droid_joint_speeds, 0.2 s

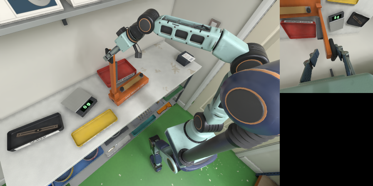R joints 15 7 61 88 -5 48 5, 473 391 432, 44 48 -76, -66 75 9, 66. Torso joints 329. Base. Camera -80 453 873, 52 -23 -82, -32 -94 6

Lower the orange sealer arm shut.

[0.54, -0.23, -0.22, 0.27, 0.87, -0.07, 0.06, 0.53, 0.000, 0.000, 0.000, 0.00]
